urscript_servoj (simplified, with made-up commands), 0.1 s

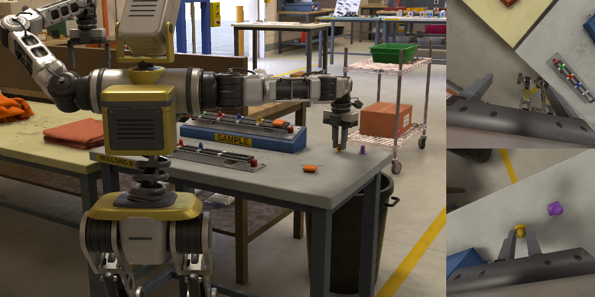R joints 81 64 -89 49 -88 82 -157, 467 -574 24, 0 0 -100, -62 -79 0, 21. L joints 135 46 -113 84 -61 104 -144, 449 275 312, 0 0 -100, 0 -100 0, 110. Torso joints 399. Base. Camera -1485 -315 569, 96 7 -27, 7 -100 -2
right: servoj([1.4221, 1.1191, -1.5600, 0.8589, -1.5366, 1.4364, -2.7376])
right: rq_move(206)
left: servoj([2.3524, 0.7958, -1.9707, 1.4643, -1.0654, 1.8110, -2.5200])
left: rq_move(0)
set_torso([0.399])
set_base([0.000, 0.000, 0.0000])

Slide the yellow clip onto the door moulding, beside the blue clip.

right: servoj([1.4210, 1.1187, -1.5599, 0.8579, -1.5361, 1.4355, -2.7383])
right: rq_move(255)
set_base([0.000, 0.000, 0.0002])
